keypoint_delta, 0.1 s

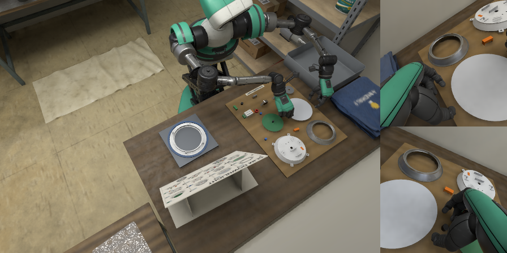R 478 1032 673, 22 97 8, 35 0 -94, 28, tips 15 17 124, 15 76 125, 6 44 75, -10 40 66, -21 39 60. L 639 1027 734, -23 97 -9, -34 1 94, 28, tips 15 -17 125, 15 -76 126, 6 -44 75, -10 -41 66, -21 -39 60. Base. Camera 1870, -3 87 50, 100 3 0

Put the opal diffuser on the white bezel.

R501510501t500500500i500499500m500500500l500500501 L498512499499501504502501496t500500500i500500500m500500500r500500500l500500500 B500500500
